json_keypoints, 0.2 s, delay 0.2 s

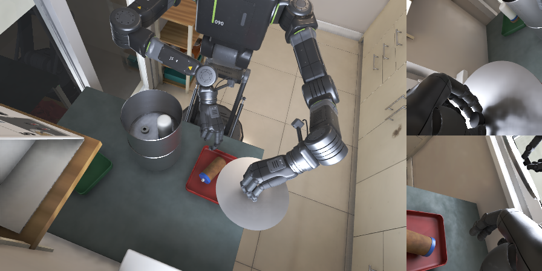R 496 71 240, 30 -13 -94, 67 73 11, 64, tips 15 7 124, 24 86 126, 6 87 126, -10 40 66, -21 39 60. L 662 254 362, 30 2 -95, -37 93 -9, 16, tips 14 -31 124, 22 -62 125, 4 -63 125, -12 -59 122, -28 -61 109. Base. Camera 925 129 1028, -48 -8 -87, -33 94 9
{"right": {"points": [460.0, 87.0, 353.6, 467.7, 40.2, 235.6, 524.1, 102.2, 244.9], "thumb": [14.9, 7.0, 124.3], "index": [24.1, 85.9, 125.8], "middle": [5.9, 86.7, 125.5], "ring": [-9.9, 40.3, 65.9], "little": [-21.4, 39.1, 59.5]}, "left": {"points": [626.0, 250.6, 476.6, 654.8, 270.5, 360.4, 668.2, 236.7, 363.6], "thumb": [14.2, -31.3, 124.1], "index": [21.5, -62.3, 125.3], "middle": [4.3, -63.3, 124.9], "ring": [-12.4, -58.9, 121.8], "little": [-27.9, -60.8, 109.2]}, "base": [0.0, 0.0, 0.000]}

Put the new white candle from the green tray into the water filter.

{"right": {"points": [485.0, 29.0, 436.2, 485.2, -10.2, 315.2, 553.3, 37.6, 329.2], "middle": [5.9, 87.3, 125.2], "ring": [-10.0, 39.8, 66.2], "little": [-21.1, 39.2, 59.4]}, "left": {"points": [625.7, 250.3, 477.6, 657.4, 263.2, 362.1, 665.2, 243.5, 364.0], "thumb": [15.6, -45.6, 120.0], "index": [20.8, -53.6, 122.5], "middle": [3.9, -58.4, 122.6], "ring": [-12.4, -58.8, 121.8], "little": [-27.8, -60.8, 109.2]}, "base": [0.0, 0.2, 0.000]}
